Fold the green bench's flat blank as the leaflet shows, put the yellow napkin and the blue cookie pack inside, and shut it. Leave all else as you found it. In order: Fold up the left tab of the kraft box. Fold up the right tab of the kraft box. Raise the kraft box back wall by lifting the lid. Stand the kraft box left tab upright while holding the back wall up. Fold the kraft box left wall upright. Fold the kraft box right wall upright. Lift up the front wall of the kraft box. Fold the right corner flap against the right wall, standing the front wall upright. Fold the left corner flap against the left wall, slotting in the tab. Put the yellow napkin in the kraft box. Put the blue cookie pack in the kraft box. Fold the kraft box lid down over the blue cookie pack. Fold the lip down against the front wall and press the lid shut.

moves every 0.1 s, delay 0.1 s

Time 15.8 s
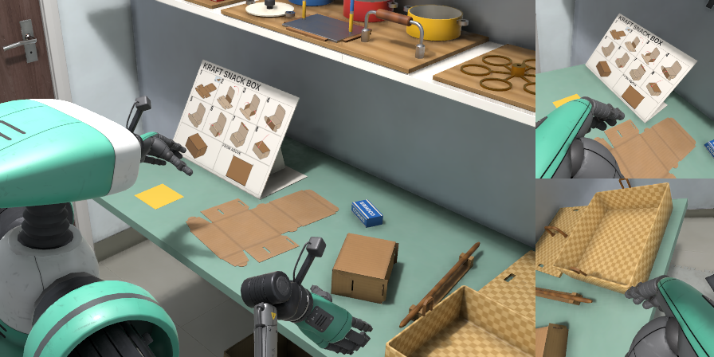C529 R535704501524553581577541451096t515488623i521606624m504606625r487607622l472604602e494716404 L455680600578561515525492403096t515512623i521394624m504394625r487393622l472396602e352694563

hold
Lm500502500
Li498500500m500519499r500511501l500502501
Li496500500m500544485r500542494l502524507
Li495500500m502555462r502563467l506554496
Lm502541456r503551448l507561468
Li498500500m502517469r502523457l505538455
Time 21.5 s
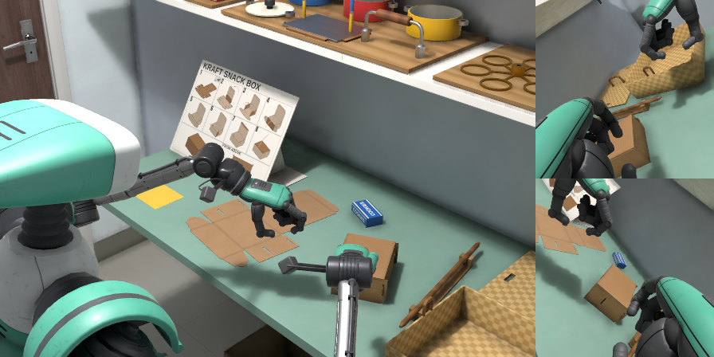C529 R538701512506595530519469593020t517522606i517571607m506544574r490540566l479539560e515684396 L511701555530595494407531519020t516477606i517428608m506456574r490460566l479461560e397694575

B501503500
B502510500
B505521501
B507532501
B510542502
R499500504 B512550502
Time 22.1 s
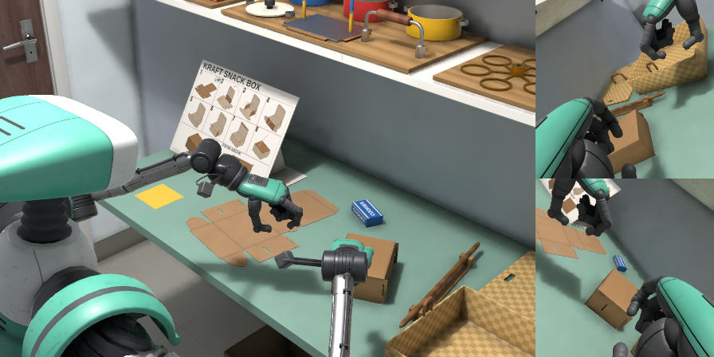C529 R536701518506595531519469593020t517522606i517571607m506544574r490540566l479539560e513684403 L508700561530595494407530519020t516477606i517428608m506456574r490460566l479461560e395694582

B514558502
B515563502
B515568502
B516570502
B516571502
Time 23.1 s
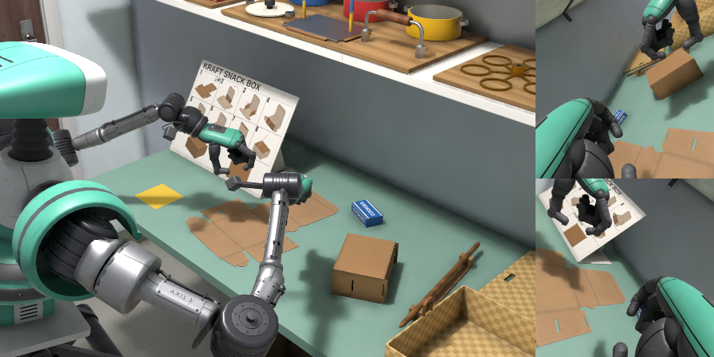C529 R512701583506595530518469594020t517522606i517571607m506544574r490540566l479539560e491684466 L483701625530595494406531518020t516477606i517428608m506456574r490460566l479461560e370694643

B509540502
B507530501
B505520501
hold
hold
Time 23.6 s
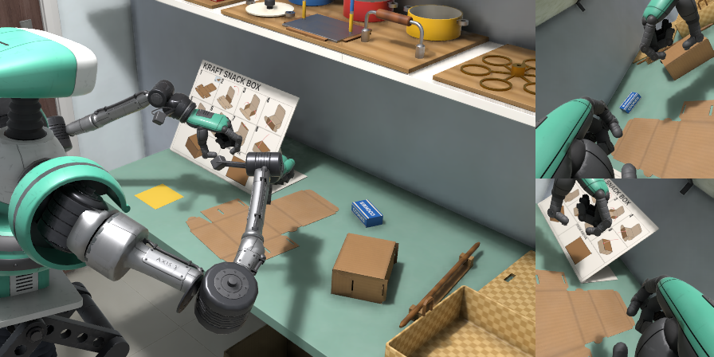C529 R504701602506595530517469594020t517522606i517571607m506544574r490540566l479539560e484684485 L476701644530595494406531517020t516477606i517428608m506456574r490460566l479461560e362694662

hold
hold
hold
hold
R495512507498497499500 L492513499502506502500t501495500i501505500
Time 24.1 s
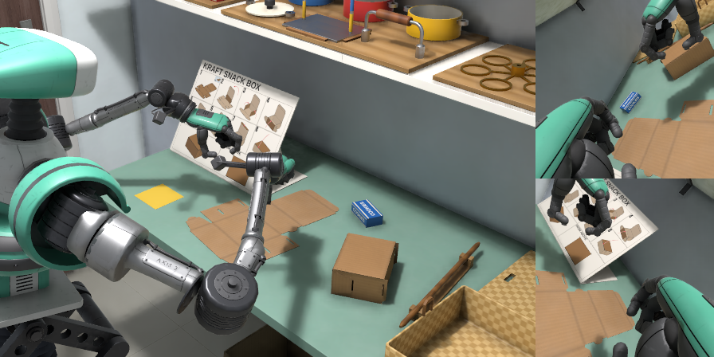C529 R504701602506595530517469593020t517522606i517571607m506544574r490540566l479539560e484684485 L476701644530595494406531517020t516477606i517428608m506456574r490460566l479461560e362694662

R490525512497495498500 L485527496505511503500
R486536517495493497500 L480538496506515505500i501505500
R484538519495492497500 L478540496506516505500i500504500
R483540520494491497500 L477541497506517505500t500499500
R484540520494491497500 L477542496507518505500t500498500i500502500
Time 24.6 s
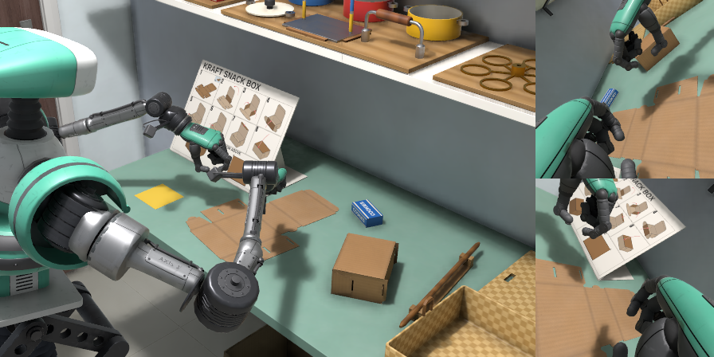C529 R500713608506597525508475596020t517522606i517571607m506544574r490540566l479539560e484689492 L468714643524597497410524536012t517472606i518434608m506456574r490460566l479461560e356695662

R484540520495491497500 L477541495507518505500t500501500
R484539519495492497500 L478540495507517506500t500497498i501505498m500500499r500500499l500500499
R486535517495493497500 L480537496506515505500t500499500i500501500m500501500r499500500l501500500
R488528514496494497500 L483531497505513504500t500497499i500503499m500500499r500500499l500500499
R493517509498496498500 L489519498503508502500t500500501i499498501m500500501r500500501l500500501
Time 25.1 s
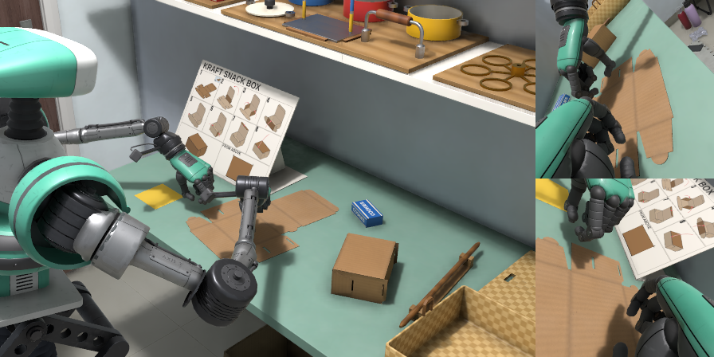C529 R492733618508598516493484598020t517522606i517571607m506544574r490540566l479539560e482696504 L457734641515599502423510563007t517470605i518438607m506457574r490460566l479461559e350697660

hold
hold
hold
hold
hold
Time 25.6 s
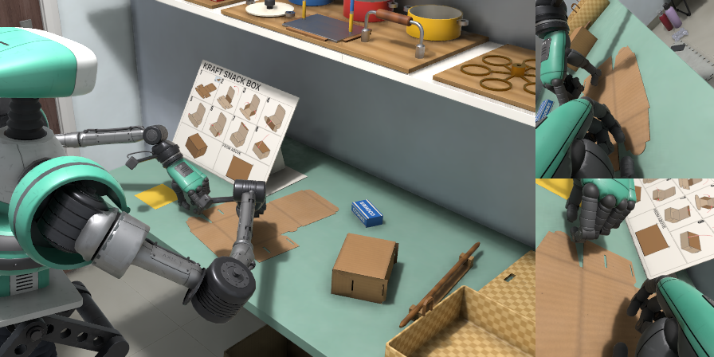C529 R491738620509598515489486598020t517522606i517571607m506544574r490540566l479539560e481697507 L454739640514599504428507569008t517470606i518436608m506457575r490460567l479461560e349697660

R500499499 L500499499
Ll500500499
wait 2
L500501500
L499503500
L498505499
L498505500
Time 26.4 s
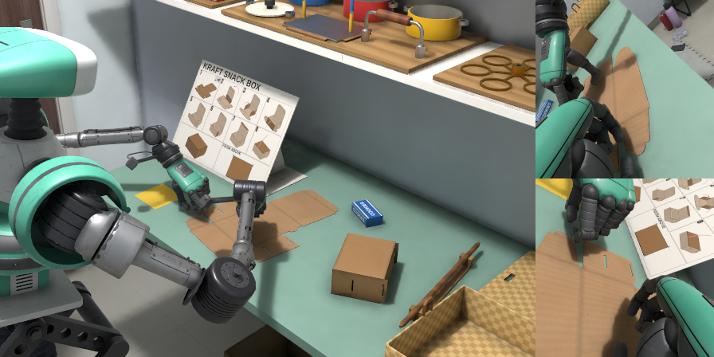C529 R491738620509598515489486598020t517522606i517571607m506544574r490540566l479539560e481697506 L454740640514599504428507569008t517470606i518436608m506457575r490460567l478461559e349697660

L499506500
L499506500
L500506499
L500506500
L500506500
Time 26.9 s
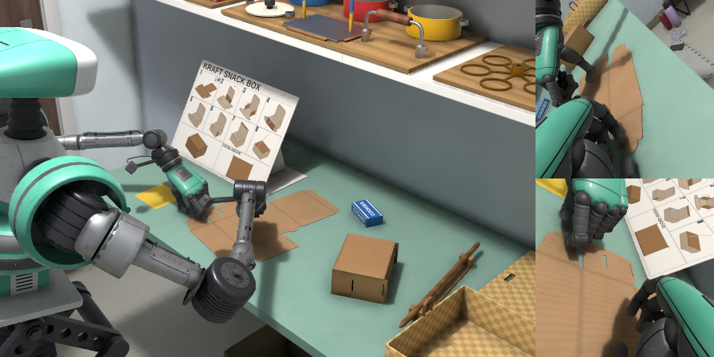C529 R491738620509598515489486598020t517522606i517571607m506544574r490540566l479539560e481697506 L453743640514599504428507569008t517470606i518436608m506457575r490460567l478461559e348698659

L500506500
L500500500
hold
hold
hold
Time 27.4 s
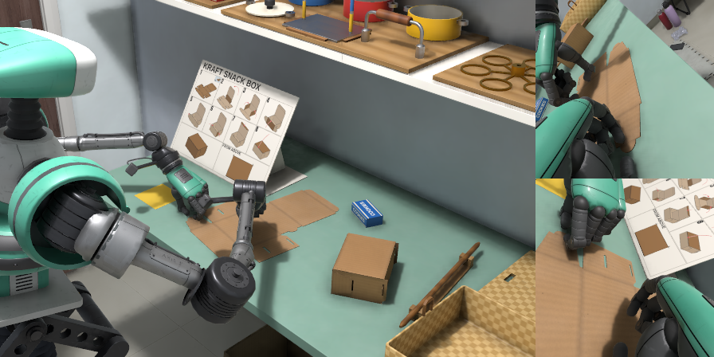C529 R491738620509598515489486598020t517522606i517571607m506544574r490540566l479539560e481697506 L453744640514599504428507569008t517470606i518436607m506457575r490460567l478461559e348698659

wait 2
L500500499
R500502500 Li500499501
R501504500
R501506500
R501506501
R501506501
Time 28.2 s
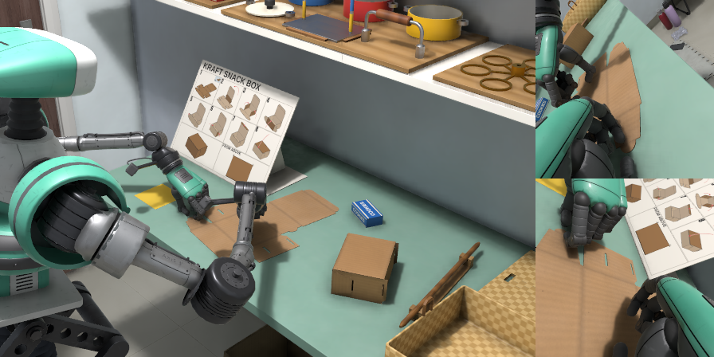C529 R491739620509598515489486598020t517522606i517571607m506544574r490540566l479539560e481697506 L453744640514599504428507569008t517470606i518436608m506457575r490460567l478461559e348698659

R500505500
R500506499
R500506500 Li499499501
R500506500
R500505500
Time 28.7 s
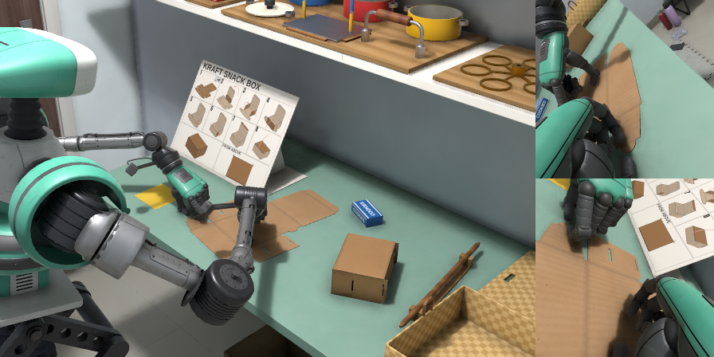C529 R491742620509599515489486598020t517522606i517571607m506544574r490540566l479539560e480698507 L453744640514599504428507569008t517470606i518436608m506457575r490460567l478461559e348698659

R500500500 L500500500
hold
hold
hold
hold
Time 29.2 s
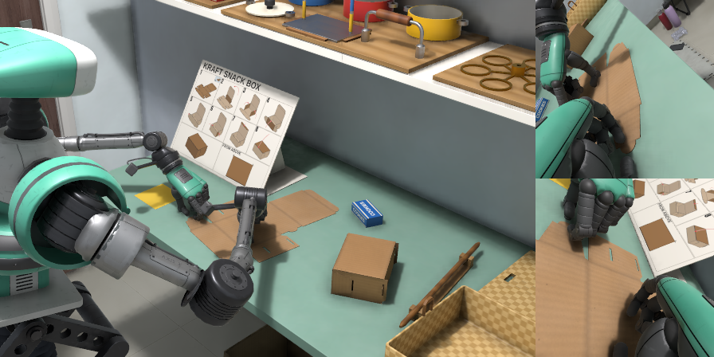C529 R491742620509599515489486598020t516522606i517571607m506544574r490540566l479539560e480699507 L453744640514599504428507569008t517470606i518436608m506457575r490460567l478461559e348698659

Rt501500500
R500501500
R500508500 L503502500
R500515500 L506504499
R499516500 L507504497
L506503497500500501500
Rt501499503 L506503497
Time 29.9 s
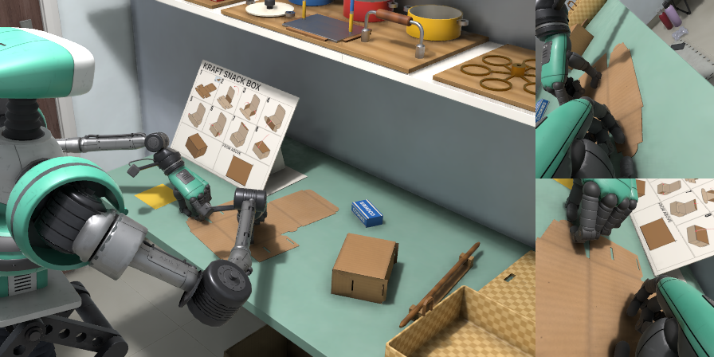C529 R491743620510598515489486598019t516524604i517571607m506544574r490540566l479539560e480699507 L455744639514599504428507569008t517470606i518437607m506457575r490460567l478461559e350699659

L505503496
Rt502498504 L505503496500500501500
L505503497501500502500
L504502497503500504500
Rt503497505 L504501498505500506500t500497499i499498501
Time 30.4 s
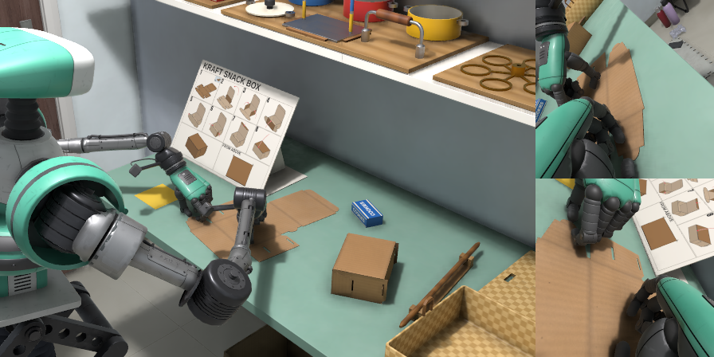C529 R491743620510599514489487599019t516523604i517571607m506544574r490540566l479539560e480699507 L455744638512599506428504569010t517472608i518437608m506457575r490460567l478461559e352700659

L505500497507500508500
L505500497507500508500t500496497
Rt503497506 L505500496504500504500t500495497
L505500495499500499500t500494496
R500515500t503497506 L506500494493500494500t500493496
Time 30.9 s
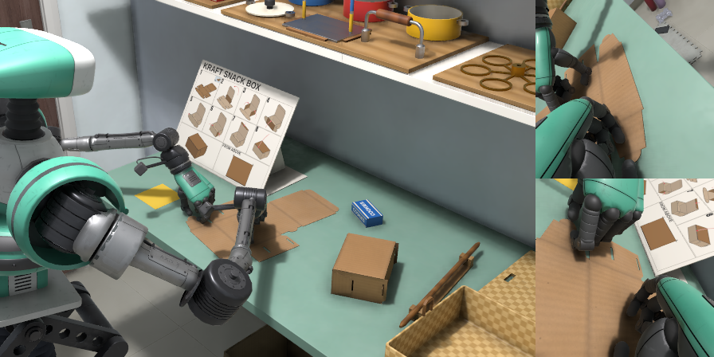C529 R491743620510599514489487599020t516523605i517571607m506544574r490540566l479539560e480699507 L456743638502599515428491569012t517473609i518436608m506457575r490460567l478461559e358699659

Rt503497506 L507500493489500490500t501492495
L507500492488500488500t501490494i500501500
L507501493489500488500t500489493i500501499
L507503493491500490500t500488492
Rt505499504 L504507498494500494500t499495497i500502500m500500499r500500499
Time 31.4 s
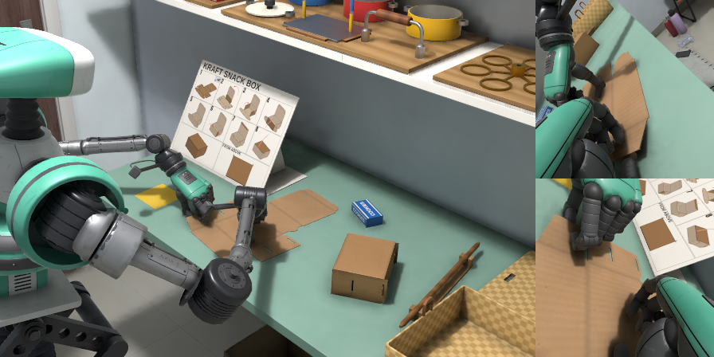C529 R491742620510599514489487598021t515522606i517571607m506544574r490540566l479539560e480699507 L458743635519598499429515568008t518470606i518437607m506457575r490460567l478461559e351701658

L502506501496500497500t500499500i500503500m500500497r500500497l501500499
L502505501t500499501i500504500l501499498
Lt500497500m500500497r500500497
Lm500500497l500500498
Lt501496498i501504499m500500497r500499497l500500498
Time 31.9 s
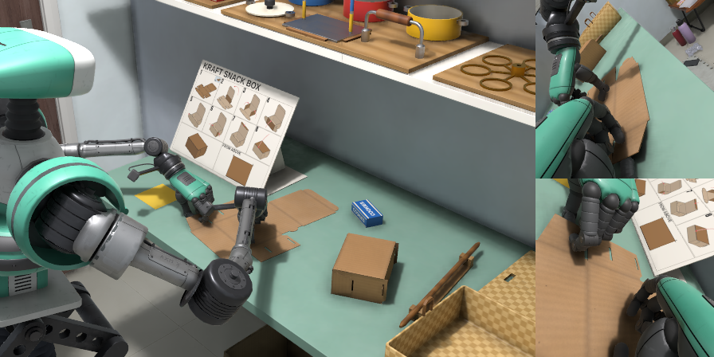C529 R491742620510599514489487598020t516522606i517571607m506544574r490540566l479539560e480699507 L458743634524597495429521568008t518470606i518437606m506457571r490460563l479460557e349702657

Rt505498504 Li501505499m500500497r500500497l500500498
Lm500500497l501499498
Rt506499504 Li500504499m500500497r500500497l501499498
Lt500498499i500503500m500500497l500499498
Li500502500m500499498r500499498l500500498
Lt500499499r500499499l500500499
